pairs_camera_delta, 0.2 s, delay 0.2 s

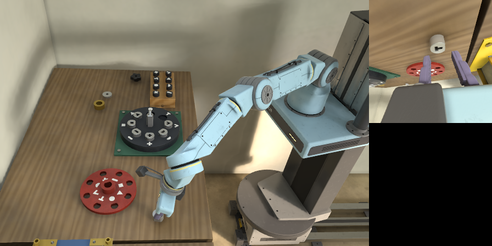R -72 236 991, -38 68 63, -11 64 -76, 39. Camera 880, 7 -76 -65

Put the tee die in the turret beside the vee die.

position x=-1 y=+14 z=+13
